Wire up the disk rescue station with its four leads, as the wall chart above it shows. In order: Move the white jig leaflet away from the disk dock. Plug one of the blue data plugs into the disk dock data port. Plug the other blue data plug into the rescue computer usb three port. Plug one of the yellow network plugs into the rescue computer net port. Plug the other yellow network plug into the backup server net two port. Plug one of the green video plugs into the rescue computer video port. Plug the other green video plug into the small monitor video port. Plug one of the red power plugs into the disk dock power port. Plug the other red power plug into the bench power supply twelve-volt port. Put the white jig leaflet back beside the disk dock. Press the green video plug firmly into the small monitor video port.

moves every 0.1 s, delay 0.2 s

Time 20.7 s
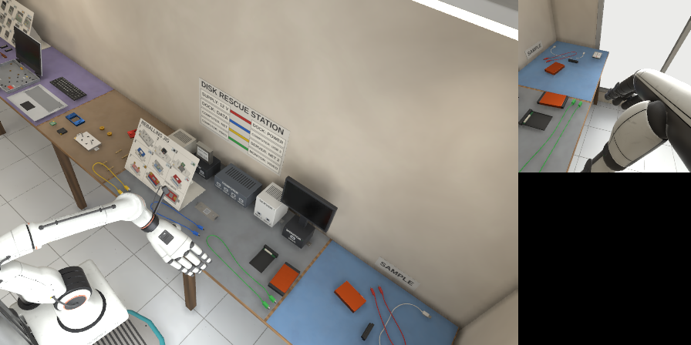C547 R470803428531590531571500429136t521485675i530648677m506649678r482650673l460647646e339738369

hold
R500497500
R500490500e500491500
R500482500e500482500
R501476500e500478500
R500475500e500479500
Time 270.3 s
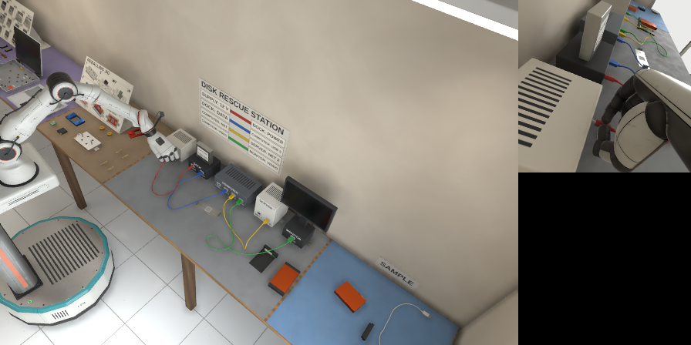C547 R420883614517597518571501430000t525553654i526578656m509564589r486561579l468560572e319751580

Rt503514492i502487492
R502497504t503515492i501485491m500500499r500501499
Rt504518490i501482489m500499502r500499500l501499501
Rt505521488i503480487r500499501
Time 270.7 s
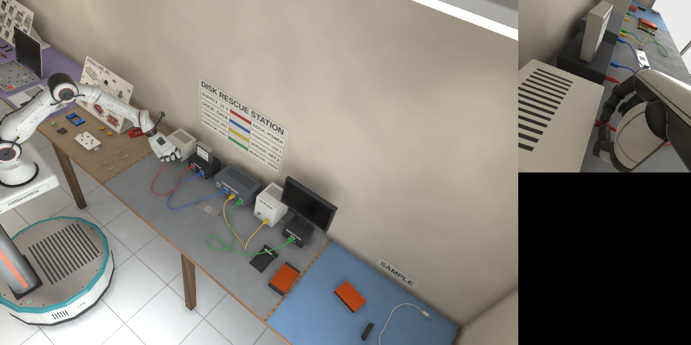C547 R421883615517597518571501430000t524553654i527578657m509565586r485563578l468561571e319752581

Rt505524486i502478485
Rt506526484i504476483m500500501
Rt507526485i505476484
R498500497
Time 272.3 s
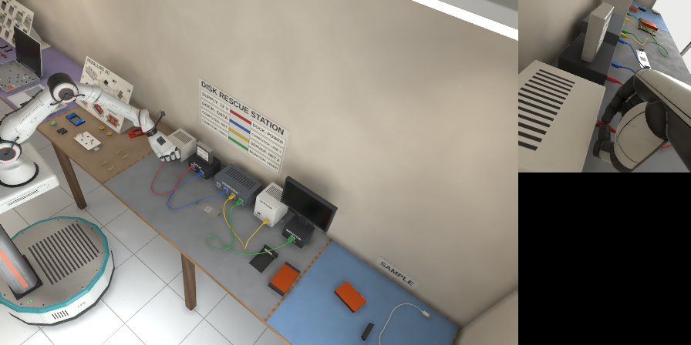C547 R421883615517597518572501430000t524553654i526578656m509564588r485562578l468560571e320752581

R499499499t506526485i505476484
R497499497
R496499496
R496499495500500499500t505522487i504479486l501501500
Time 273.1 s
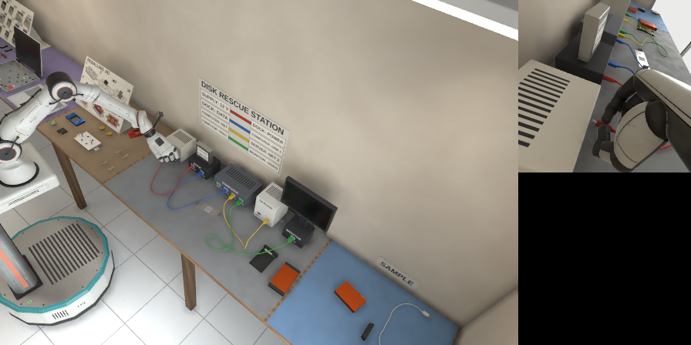C547 R420883613522595522572500430000t525553654i526578656m509565587r486563578l468561570e318748578

R493501493510499490500t504520489i504482489m500499502r499499501l501499502
R495501495507500493500t504523487i504480487
R497500498t505525485i505477485m500500501r500500501
Rt505526485
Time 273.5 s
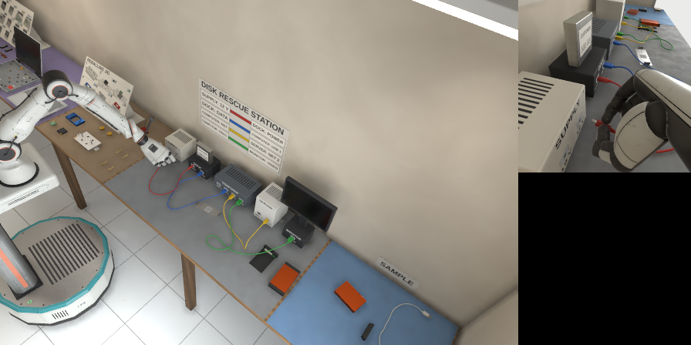C547 R418883610534586537573500432000t525553654i526578656m509564588r485562578l468560571e317745575

Rt504522488i504480488m500501499r500501499l500500499
Rt503518490i503484490m500501497r500501497l500501498
R501498502497499503500t503513493i502488493m500501498
R503497504493497507500t503512494i502490494m500500501r500500499l501500500
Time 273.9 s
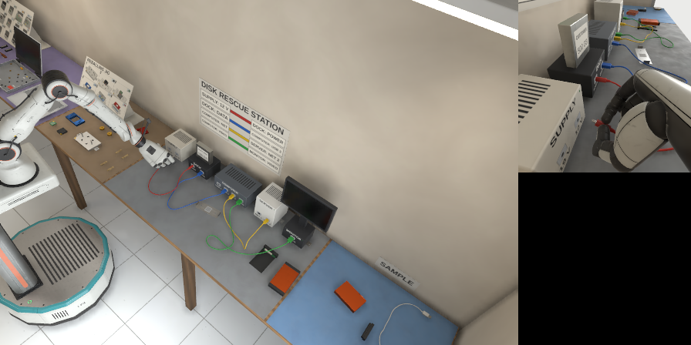C547 R418882610536586538573500431000t525553654i526578657m509565587r485562578l468560571e317745575

R505497506490496508500t503514492i503487492r500500501l501499501
R505497506490496509500t503515492
R504497506490497509500t503512494i502489494l501500501
R504497506491496508500t503514493i502487493m500499501l501500501
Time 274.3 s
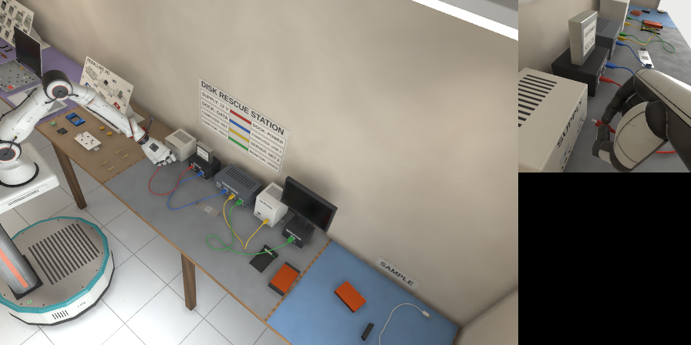C547 R419882612526592529576499435000t526553654i527578656m509565588r486562578l468560571e317746577

R503498505494497506500t503517491i503484491r500499501
R503499503t503518490i503484490
R502499503i503485491
R502498503t503514492i503487492m500500499r500501499
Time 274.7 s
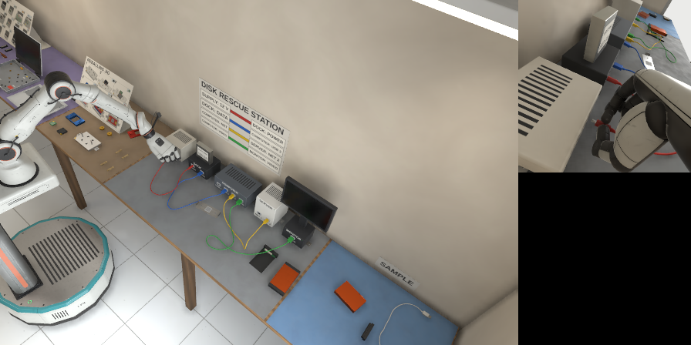C547 R420882614515597519578500438000t525553654i526578656m509564588r486561579l468560571e319749578

R502498503t502512494i502489494
R502499503m500501500
R502499502t502513493m500500501r499499500
Rt503516492i503486492
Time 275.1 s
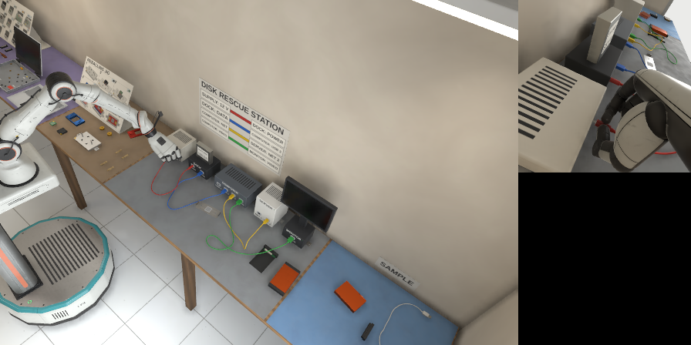C547 R421882615515597519578500438000t525553654i526578656m509564588r486562579l468560572e319750579

Rt504519490i504483490
Rt504521488i504480488
Rt505525485i505477485
R499499499t505526484i505476483
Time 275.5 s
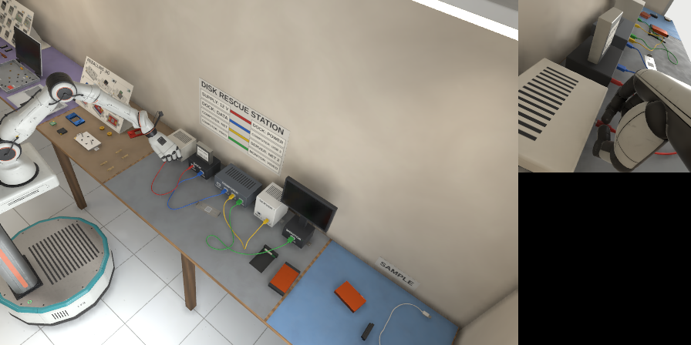C547 R421882615515597519578500438000t525553654i526578657m509564589r485561579l468560572e319750579

R497499497
R496499497t505525485i505476484
R498499498t504521488i503480487m500501499r500501499
Rt504517490i503484490m500501497r500502497l500501498
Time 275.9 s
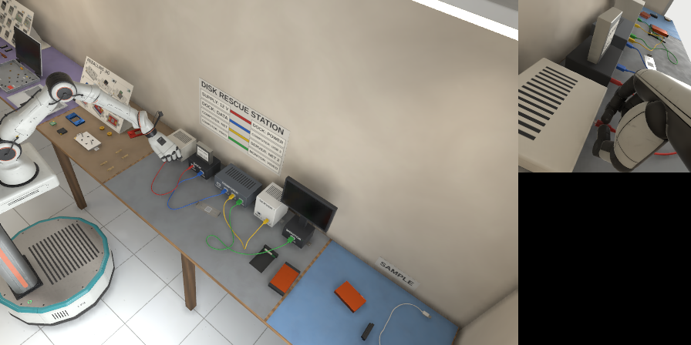C547 R421882615515597520578500438000t525553654i527578657m509564589r485561579l468560572e319749579

R501499501t503513493i502488493
R502499502t503512494i502489494m500500499r500500499l501500500
R502499503m500500502r500500501
Rt503514492i502487492m500499502r500499502l501499502
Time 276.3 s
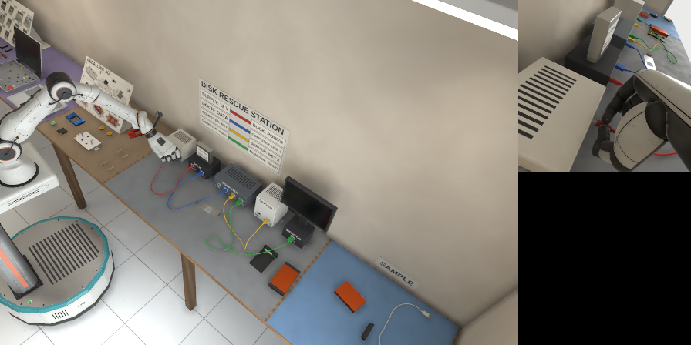C547 R421882615515597520578500438000t525553654i526578657m509565586r485562577l468560570e319749579

Rt503517490i502484490m500499502
Rt504520489i503482489
Rt504522487i502478485
Rt505524486i501475483
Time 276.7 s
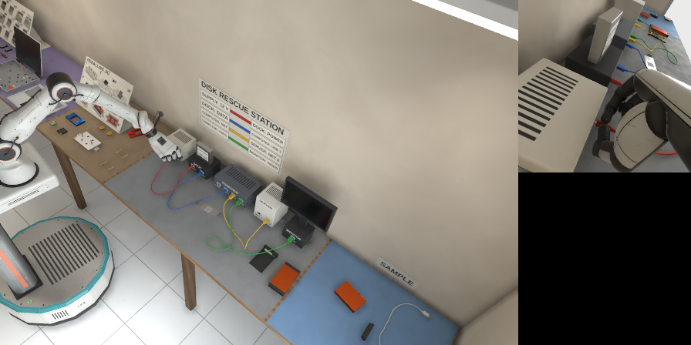C547 R422882615515597519578500437000t526553654i531579657m509564588r486561579l468559572e319750579

Rt506526484
R499499499
R497499497
R496499496t506524486i505477485
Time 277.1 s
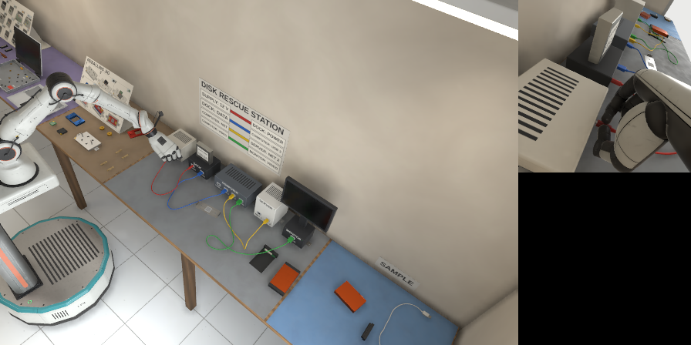C547 R422882615515597520578500438000t524553654i526578657m509564589r486561579l468559572e319750579

R497498498t505520488i504481488m500501499r500501499l501501499
Rt504516491i503485491m500501497r500501497l500501498
R500498501t504512494i502488494m500501498
R501499502i502489494r499500500l501500500
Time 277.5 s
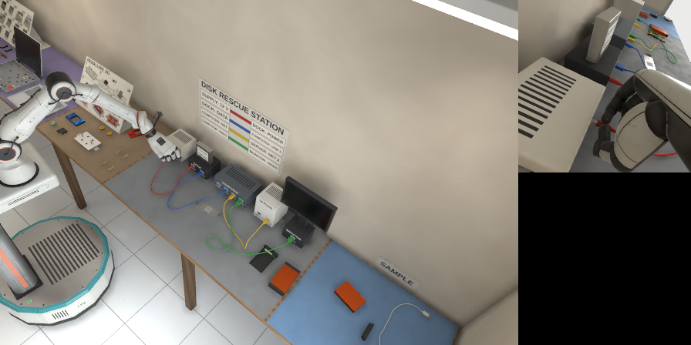C547 R421882615515597520578500438000t525553654i526578657m509565588r486562578l468560571e319749578

R502499503m500499502l501500502
hold
Rt503513493i502488493r500500501l501499501
R501499501t504516491i503485491m500500501
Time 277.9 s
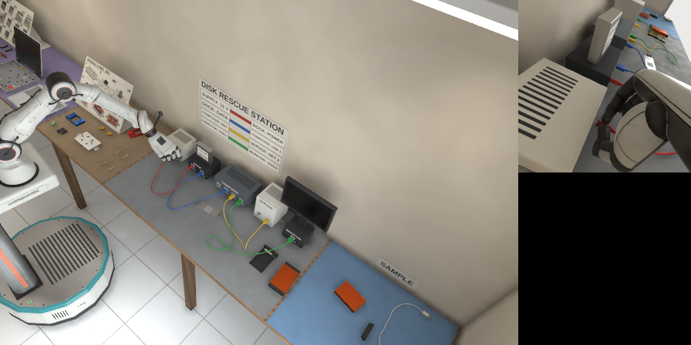C547 R421882615515597519578500438000t525553654i526578657m509564587r485562578l468560571e319750579

Rt504519489i504483489
Rt504522488i504480488
Rt505525485i505477485
R498498499t505526484i505476484
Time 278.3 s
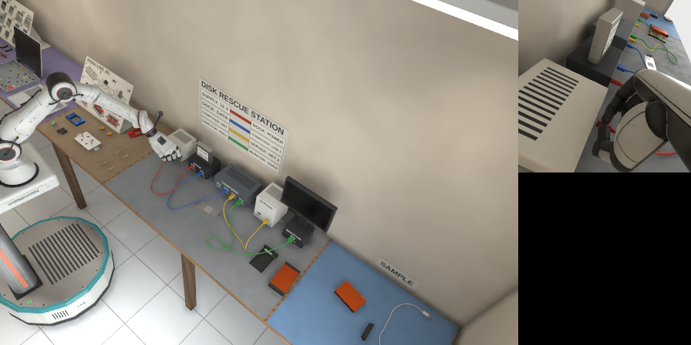C547 R421882615515597519578500438000t525553654i526578656m509564588r485562579l468559572e319750579

R497498497
R497500496
R499501497t505525485
R500502499t504521488i504480488m500501499r500500499l500501499
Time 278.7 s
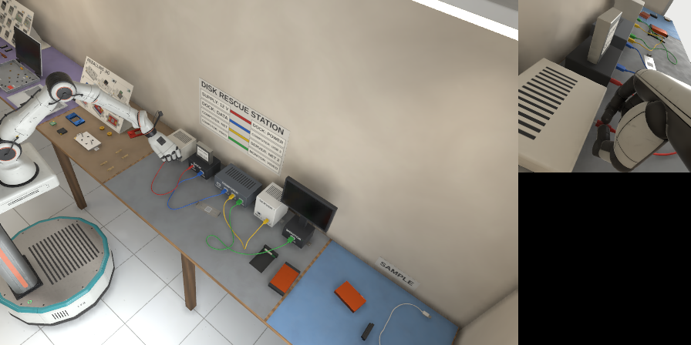C547 R421882615515597520578500438000t525553654i527578657m509564589r485562579l468559572e319749579

R501500501t504517490i503484490m500501497r500501497l500501498
R502499502t503513493i502488493
R502499502t503512494i502489494m500499500r500500499l501500500
R502499502t503513493i502488493r500500501l501500502
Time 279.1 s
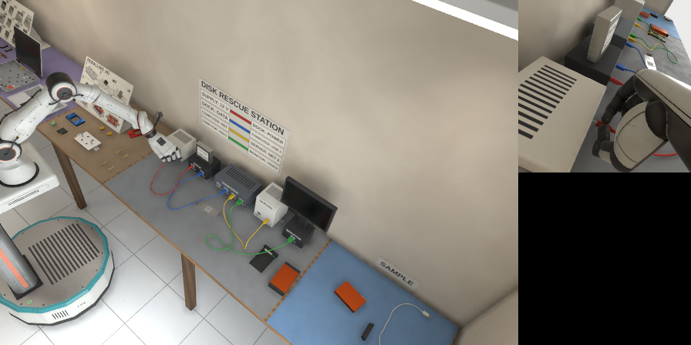C547 R421882615515597520578500438000t525553654i526578657m509565587r486562577l468560570e319750579

Rt504516491i503485491m500500502l501499502
Rt505519490i504483490r500499501
Rt505522488i504481488m500500501
Rt505524486i505478486
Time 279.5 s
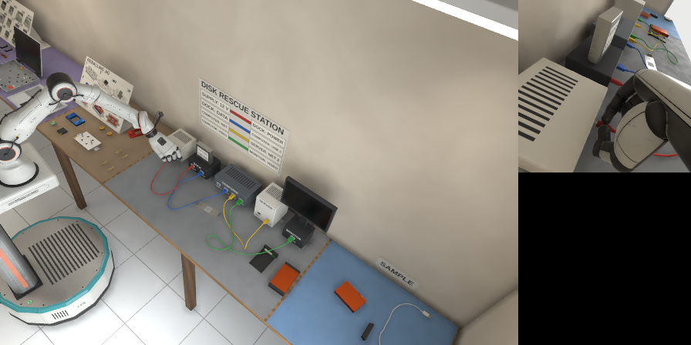C547 R422882615515597520578500438000t525553654i526578656m509564588r486562578l468560571e319750579

R499500499t506527484i506476484
R497500497
R496500495
R496500495i505476484
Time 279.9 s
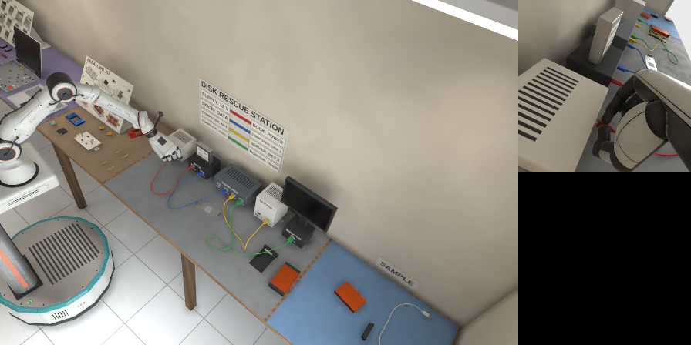C547 R422882615515597520578500438000t525553654i526578656m509564588r486561579l468559571e319750579

R496499495501500499500t505524486i505479486
R495498494505500495500t504520489i504482489m500501498r499501498l500501499
R495498493509499492500t503516491i503486492m500501497l500502498
R493500492510499492500t503513493i502488494m500500499l501501499
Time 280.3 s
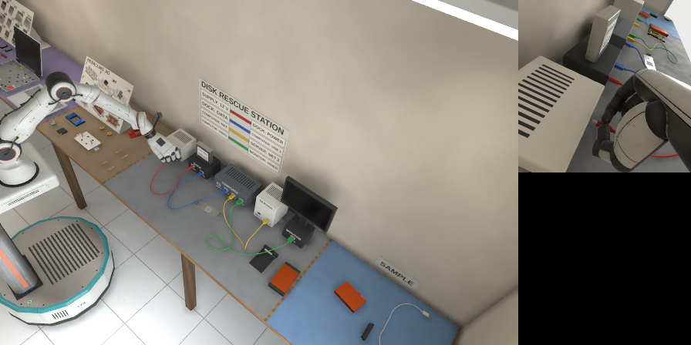C547 R420882613517596521578500438000t525553654i526578656m509564588r486561579l468559571e318748577

R493500492510500492500t503516491i503486492m500499501r500500501l501500501
R494500494510500492500t503519490i503483490m500499502l501499502
R494500495509499494500t504522487i504480487
R496499497505499497500t504525485i503477485m500500501
